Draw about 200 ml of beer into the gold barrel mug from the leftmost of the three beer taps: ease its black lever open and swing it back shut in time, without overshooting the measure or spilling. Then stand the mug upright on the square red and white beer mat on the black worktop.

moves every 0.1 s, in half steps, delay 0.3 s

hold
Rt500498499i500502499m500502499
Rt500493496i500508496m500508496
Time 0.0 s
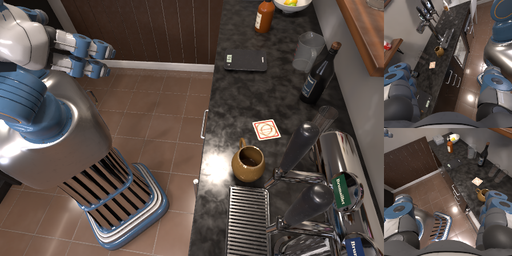C554 R449547327537557573580520444115t500428616i515570617m485570617e362515327 L420553446542554427411538477115t500572616i515429617m485429617e331517447

Rt500486490i500515491m500515491
Rt500483486i500518487m500518487
Rt500486487i500514488m500514488
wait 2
Rt500496496
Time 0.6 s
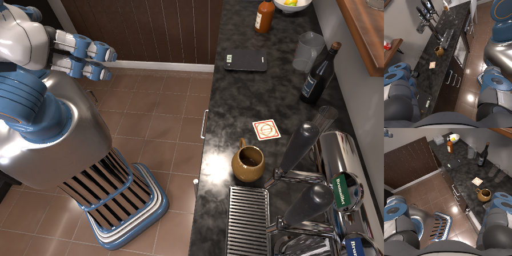C554 R449547327537557573580520444115t500417609i515582611m485582611e362515327 L420553446542554427411538477115t500572616i515429617m485429617e331517447

Rt500497498i500503497m500503497
R506508500t500499500
R516522499498502501500t500504504i500500499m500500499
R531540499496502499500t500501501
R544558502496502499500t500503503i500499501m500499501
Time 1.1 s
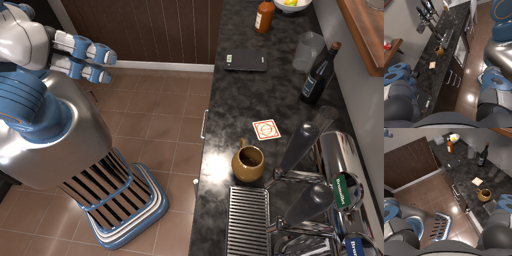C554 R449547327537557573580520444115t500411603i515589605m485589605e363515327 L420553446542554427411538477115t500572616i515429617m485429617e331517447

R555572503496504499500t500507505i500495503m500495503
R563580500494506500500t500500499i500504496m500504496
R565584500494504500500t500497497i500501498m500501498
R563584500493504498500t500495496
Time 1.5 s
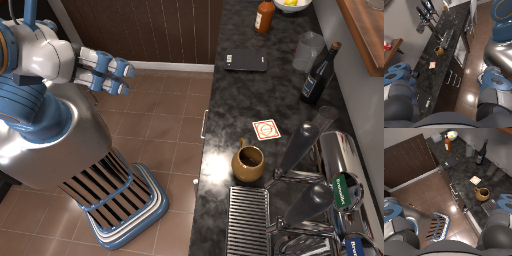C554 R457558328538559571579519442115t500414605i515587607m485587607e370514324 L420554446542554427411538477115t500572616i515429617m485429617e332517447

R565584500493506498500
R565584500494506500500
R565584500494506500500
R565584500493506498500
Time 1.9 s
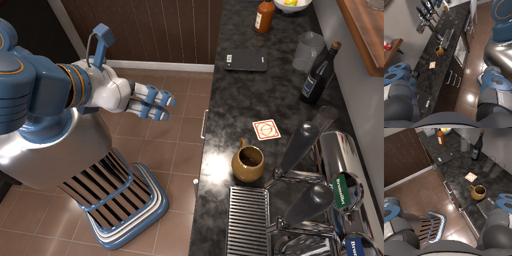C554 R471576328541562567578516439115t500412604i515585608m485585608e386514320 L421554446542554427411538477115t500572616i515429617m485429617e331517447

R565584500491506498500
R565582500491504498500
R566582499493504498500
R566584497493506498500
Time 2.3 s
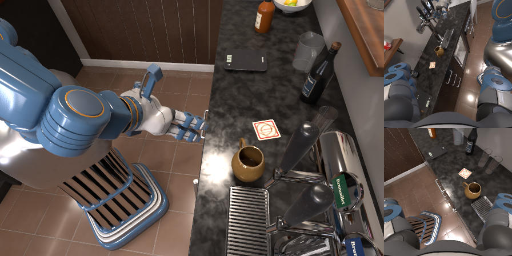C554 R485595328543565563575512435115t500412604i515585609m485585609e405517318 L421554446542554427411538477115t500572616i515429617m485429617e331517447

R566584497493506498500
R565584500494506500500
R565584500494506500500
R566582497493506498500
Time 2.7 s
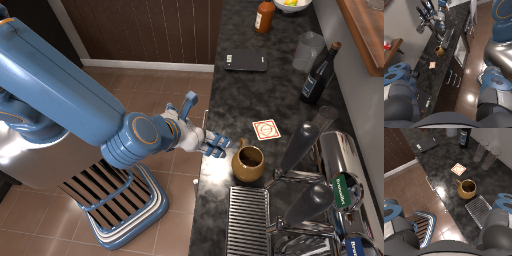C554 R498612328545568558574509433115t500412604i515585609m485585609e420523318 L421554446542554427411538477115t500572616i515429617m485429617e331517447

R566582497493506498500
R566582499493506498500
R562578499493506498500
R556568498495504497500
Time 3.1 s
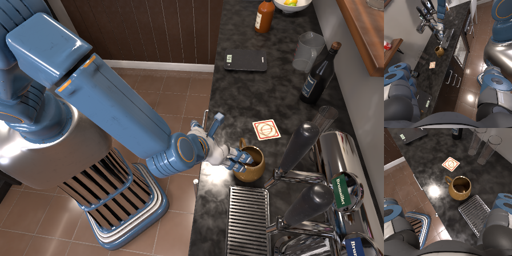C554 R514633328547571552571505430115t500412604i515585609m485585609e442539319 L421554446542554427411538477115t500572616i515429617m485429617e331517447

R545552497497504497500
R530536497498504499500
R516520497
R506506500
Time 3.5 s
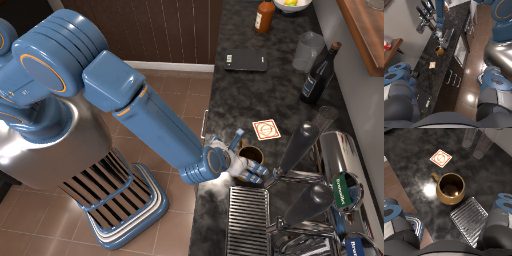C554 R526648328549573548569502428115t500412604i515585609m485585609e451551320 L421554446542554427411538477115t500572616i515429617m485429617e331517447

hold
hold
hold
hold
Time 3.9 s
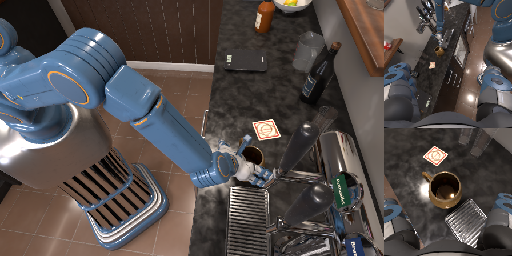C554 R530654327550573547568501427115t500412604i515585609m485585609e455556320 L421554446542554427411538477115t500572616i515429617m485429617e332517447

R503518503505500494500t500503503i500503497m500503497
R509542510509500489500t500509507i500498501m500498501
R513570517516500483500t500512509i500495503m500495503
R517586522520500477500i500495503m500495503
R519588524519500478500t500505503i500497501m500497501
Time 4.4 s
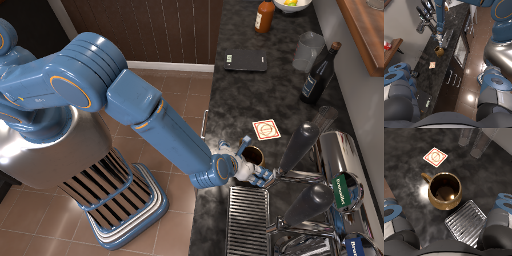C554 R531657328552571548568500427115t500413605i515585609m485585609e455558319 L420554446542554427411538477115t500572616i515429617m485429617e332517447

R521578523516500483500t500501500i500495502m500495502
R518558520511502488500t500501501i500499500m500499500
R515538516506502492500t500501501
R509518510i500502498m500502498
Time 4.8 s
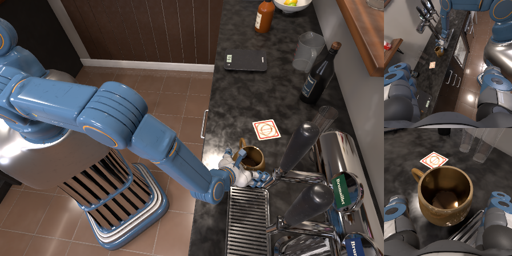C554 R535675333561555557568500427115t500423612i515577614m485577614e460577313 L421554446542554427411538477115t500572616i515429617m485429617e332517447

hold
Rm500503498
R500502500
Ri500495501m500495501
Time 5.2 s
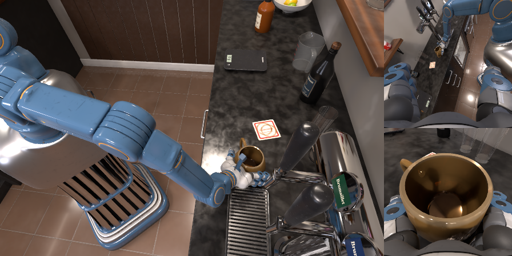C554 R538682336564550559568500426115t500423613i515573616m485573616e462590313 L420553446542554427411538477115t500572616i515429617m485429617e331517447

Rt500499500i500496501m500492501
Rt500504502i500495502m500495502
Rt500505503i500499500m500498500
Rt500507504i500499499m500499500
Ri500500499
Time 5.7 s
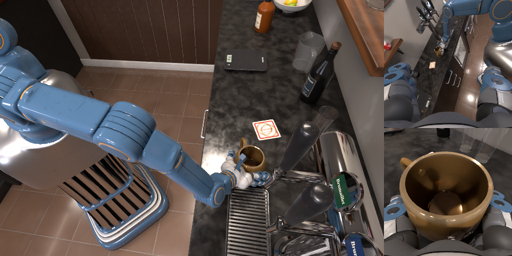C554 R538682336564550559568500426115t500423613i515570618m485570618e462590313 L421554446542554427411538477115t500572616i515429617m485429617e332517447

Ri500500499
Rt500504502i499499499
hold
Rt500502501i499502499
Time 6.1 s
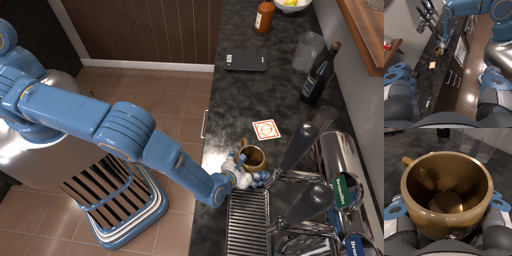C554 R538682336564550559568500426115t500426614i516569619m485566619e462590313 L421554446542554427411538477115t500572616i515429617m485429617e332517447

Rt500501500i499500500
Rt500499500i500501500m500501500
Rt500498499i500501500m500502500
Rt500497498i500503499m500503499
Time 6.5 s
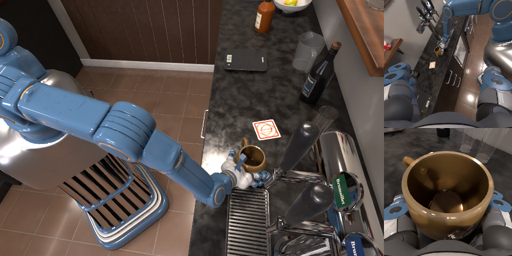C554 R538682336564550559568500426115t500427615i515570618m485566619e462590313 L421554446542554427411538477115t500572616i515429617m485429617e332517447

Rt500497498i500503499m500503499
Rt500496498i500505497m500505497
Rt500498499
Ri500503498
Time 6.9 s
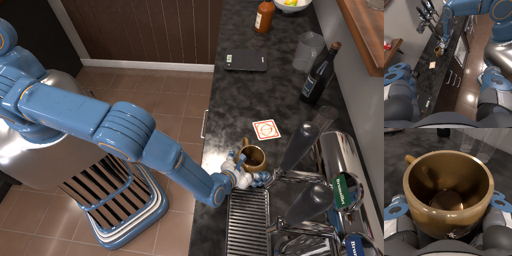C554 R538682336564550559568500426115t500424613i516571618m485568619e462590313 L421554446542554427411538477115t500572616i515429617m485429617e332517447

hold
Rt500501500
hold
hold
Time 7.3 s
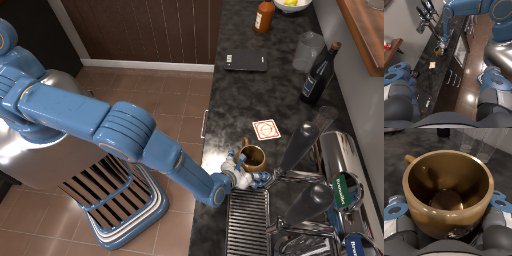C554 R538682336564550559568500426115t500422612i516572617m485572616e462590313 L421554446542554427411538477115t500572616i515429617m485429617e332517447

hold
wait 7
R502500501
R504500505
Rm500501499
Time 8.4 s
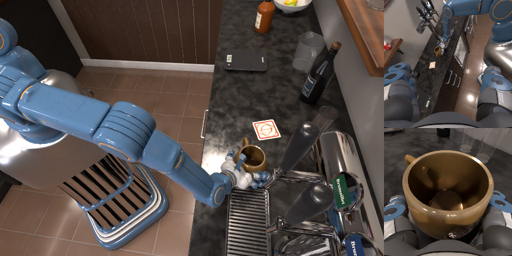C554 R538682336564550559568500426115t500423612i516572617m485573616e462590313 L421554446542554427411538477115t500572616i515429617m485429617e332517447

R501498502i500504498m500501500
hold
hold
hold
Ri500501499m500501499
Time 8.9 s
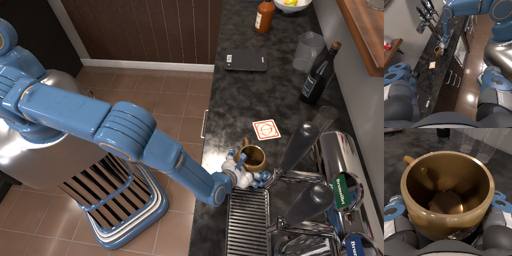C554 R538682337564550559568500426115t500423612i516573617m485574616e462591313 L421554446542554427411538477115t500572616i515429617m485429617e332517447

Rt500509504i500491502m500494502
Rt500512504i500490502m500493502
Rm500495501
Rt500504501i500496499m500494500
Rt500500501i500496500m500495500
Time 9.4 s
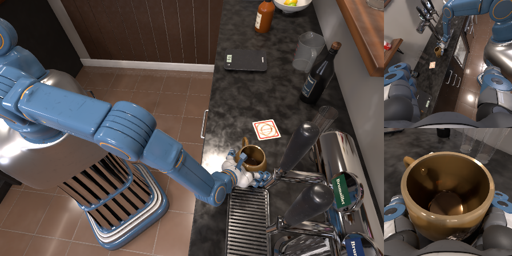C554 R539682337564550559568500426115t500426614i516571617m485572616e462591313 L421554446542554427411538477115t500572616i515429617m485429617e332517447

Ri500496500m500495500
Ri500495500m500500501
Rt500509502i500496501m500495501
Rt500519504i500489503m500487503
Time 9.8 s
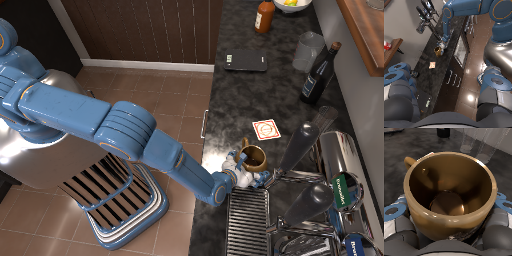C554 R539682337564550559568500426111t500431615i516564617m485565617e462591313 L421554446542554427411538477115t500572616i515429617m485429617e332517447

Rt500528504i500481503m500478503
Rt500527503i499478503m500477503
Ri499478502
hold
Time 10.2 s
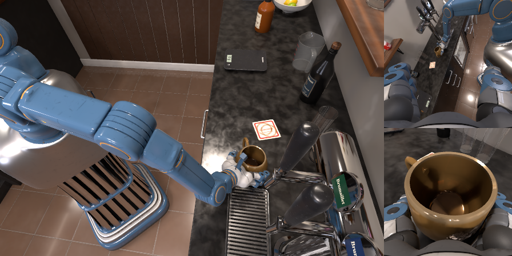C554 R539682337564550559568500426106t500435617i516563618m485564617e462591313 L421554446542554427411538477115t500572616i515429617m485429617e332517447

Ri499478502m501477502
hold
Rt500517503i499485503m501485503
Rt500504501i500497501m500497501
Rt500499500i500501500m500501500
R500500500t500499500i500501500m500501500
Rt500498500i500501500m500502500
Rt500498501i500502501
Rt500494499i499507499m500506499
Rt500489495i499512496m500509497
Rt500489493i499508496
Rt500493496i500505498
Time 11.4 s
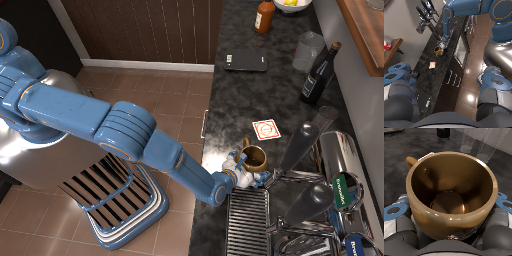C554 R539682337564550559568500426113t500432616i516567618m484568617e462591313 L421554446542554427411538477115t500572616i515429617m485429617e332517447

Rt500498499i500501499
Rt500501501
hold
hold
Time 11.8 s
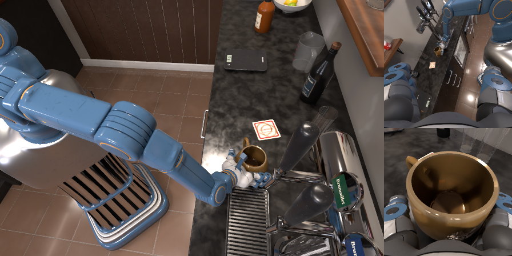C554 R539682337564550559568500426115t500421611i515576614m484575615e462591313 L421554446542554427411538477115t500572616i515429617m485429617e332517447

R502500501
R507500502
hold
R502498499
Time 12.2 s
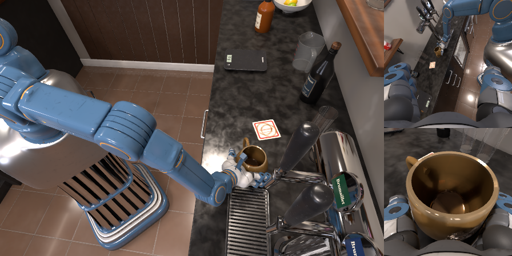C554 R539682337564550559568500426115t500423612i515576614m484576614e462591313 L421554446542554427411538477115t500572616i515429617m485429617e332517447

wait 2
Rt500504502i500498501m500497502
Ri500496503m500494503
Rt500503502
Rt500499500i500496503m500493502
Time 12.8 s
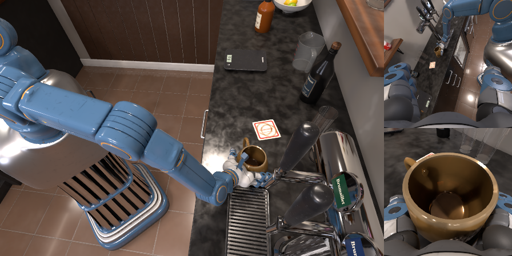C554 R540682337564550559568500426115t500423612i515576614m484576614e462591314 L421554446542554427411538477115t500572616i515429617m485429617e332517447

Ri500493502
Ri500498501m500494500
Rm500495500
Rm500496500
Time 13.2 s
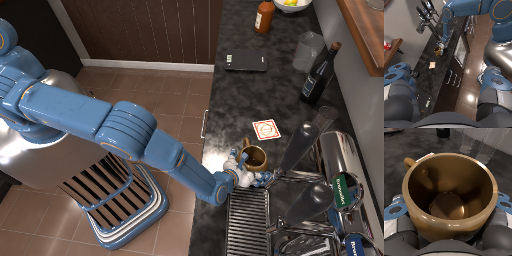C554 R540682337564550559568500426115t500425614i515573616m484570617e462591314 L421554446542554427411538477115t500572616i515429617m485429617e332517447

Rt500508504i500495502m501498501
Ri500494502
Ri500494502
Rt500504502m500496502
Ri500498501
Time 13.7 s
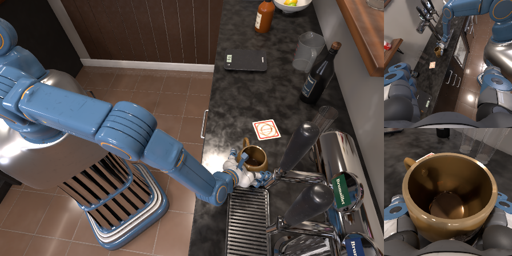C554 R540682337564550559568500426115t500426614i515570618m484565617e462591314 L421554446542554427411538477115t500572616i515429617m485429617e332517447

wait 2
Rt500501500i500499500m500498500
Rt500501500m500500499
Rt500499500i500501500m500501500
Rt500498499i500502499m500502500
Rt500497499i500503499m500503501
Rt500497498i500503498m500503500
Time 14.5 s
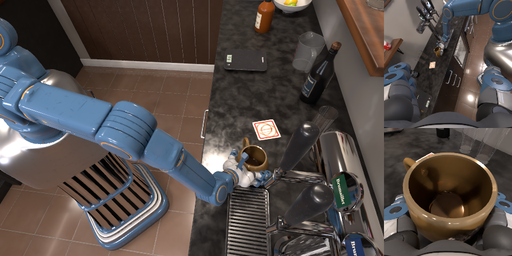C554 R540682337564550559568500426115t500429615i516567618m485566618e462591314 L421554446542554427411538477115t500572616i515429617m485429617e332517447

Rt500494496i500508496m500507497
Rm500506497
Rt500498499i500505498m500506497
hold
hold
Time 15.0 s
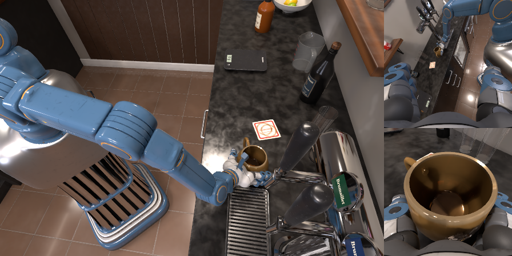C554 R540682337564550559568500426115t500423613i516573616m485571617e462591314 L421554446542554427411538477115t500572616i515429617m485429617e332517447

hold
hold
hold
hold
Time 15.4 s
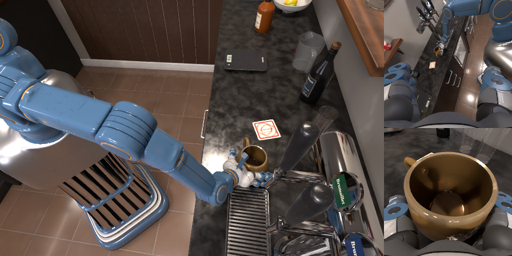C554 R540682337564550559568500426115t500423612i516576615m485576615e462591314 L421554446542554427411538477115t500572616i515429617m485429617e332517447

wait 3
Rt500506504i500491503m500494503
Rt500509504i500489503m500492503
Rt500508503
Rt500501500
Rt500497499i500495500m500494500
hold
Ri500496500m500495500
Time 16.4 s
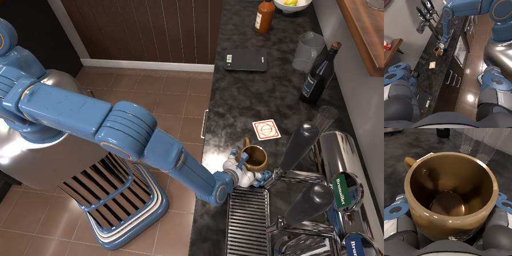C554 R540682337564550559568500426115t500430616i516566618m485569617e462591314 L421554446542554427411538477115t500572616i515429617m485429617e332517447

Rt500503502m500498501
Rt500513506i500490503m500491503
Rt500523508i500482503m501482504
Rt500525507i499478503m501478503
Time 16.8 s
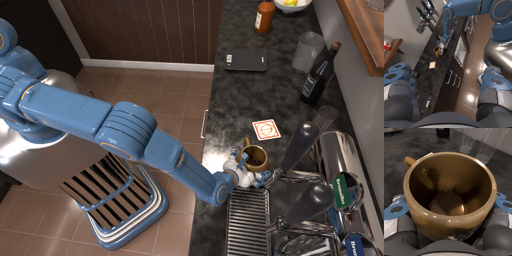C554 R540682337564550559568500426115t500426614i516563617m484565617e462591314 L421554446542554427411538477115t500572616i515429617m485429617e332517447

Rt500523506i499476502m501476502
Rt500521505i499475502m500475502
hold
hold
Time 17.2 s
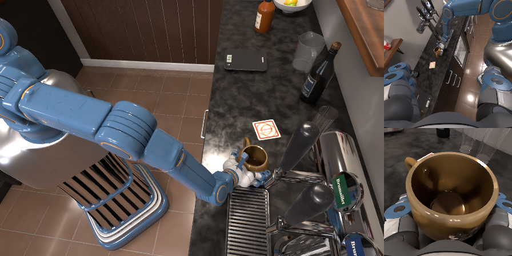C554 R540682337564550559568500426107t500434618i516563618m485565618e462591314 L421554446542554427411538477115t500572616i515429617m485429617e332517447

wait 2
Re489502476
Re483512457
Rt500519504i498474501m501475502e480516454
Re479516456
Re478520459 Le500500500
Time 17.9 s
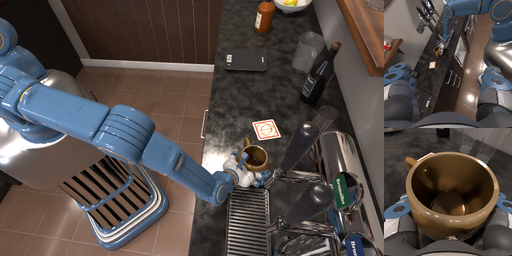C554 R540682337564550559568500426107t500434618i516563618m484565618e460592309 L421554446542554427411538477115t500572616i515429617m485429617e332517447

R498500501e476524459
Re477524465
Re478526469
Re477524471
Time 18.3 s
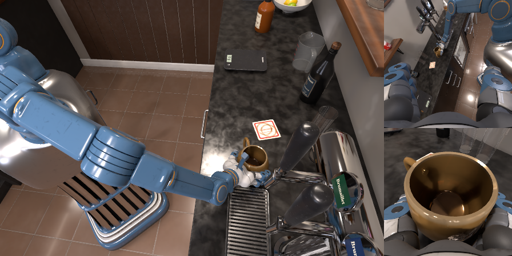C554 R540682337564550558568500426107t500433617i516562618m485563618e455596300 L421553446542554427410538477115t500572616i515429617m485429617e332516447

Re478524475
Re479522479
Re482524482
Rt500520505i497476501e483524484
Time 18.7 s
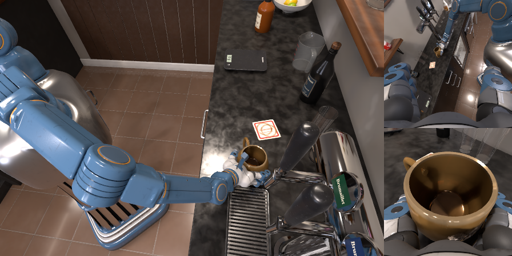C554 R540682337564550558568500426107t500433617i516562618m485563618e450602293 L421553446542554427411538477115t500572616i515429617m485429617e332517447

Re483522486
Re484522488
Re485520490
Re485518492
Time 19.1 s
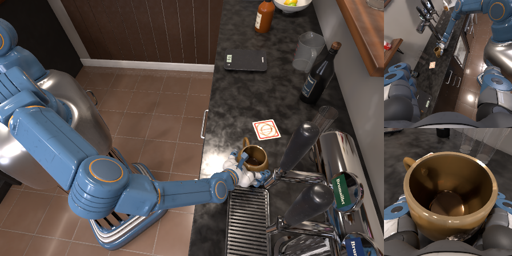C554 R540682337564550559568500426107t500433617i516562618m484563618e446607290 L421554446542554427411538477115t500572616i515429617m485429617e332517447

R499498498e490520493
R499486498e493502492
R499468498t500519505m502476502e497478490
R499448496500504500500e496462485
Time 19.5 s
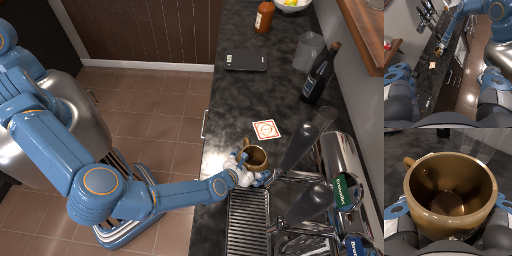C554 R540682337564550559568500426107t500433617i516562618m484563618e443611288 L421554446542554427411538477115t500572616i515429617m485429617e332517447

R495438489500510500500t500520505i498476501m504475501
R493450475502518499500
R492468465502526499500
R492486459500532500500
